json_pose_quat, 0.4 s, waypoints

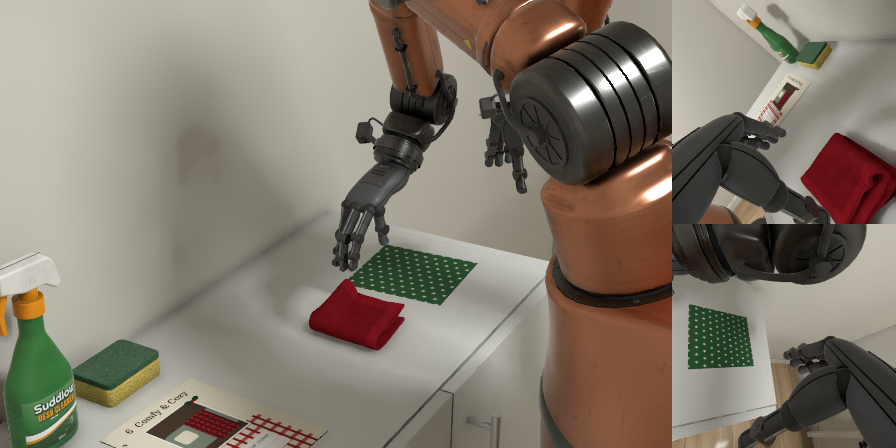R 455 67 199, 0 0 -100, 100 0 0, 81, tips 13 -10 103, 18 89 104, 3 90 105, -11 90 102. L 451 263 114, -5 5 -100, 63 -78 -7, 81, tips 13 11 103, 18 -86 105, 3 -90 105, -11 -90 102. Camera -807 615 726, 89 -22 -40, -25 -97 0
{"right": {"position": [0.455, 0.067, 0.199], "rotation": [0.000, -0.708, -0.707, 0.000], "gripper": 0.081, "thumb": [0.013, -0.010, 0.103], "index": [0.018, 0.089, 0.104], "middle": [0.003, 0.090, 0.105], "ring": [-0.011, 0.090, 0.102]}, "left": {"position": [0.451, 0.263, 0.114], "rotation": [0.034, -0.943, -0.332, 0.014], "gripper": 0.081, "thumb": [0.013, 0.011, 0.103], "index": [0.018, -0.086, 0.105], "middle": [0.003, -0.090, 0.105], "ring": [-0.011, -0.090, 0.102]}}

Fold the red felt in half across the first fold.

{"left": {"position": [0.367, 0.334, 0.164], "rotation": [-0.001, -0.990, -0.143, 0.001], "thumb": [0.012, 0.012, 0.102], "index": [0.018, -0.089, 0.104]}}
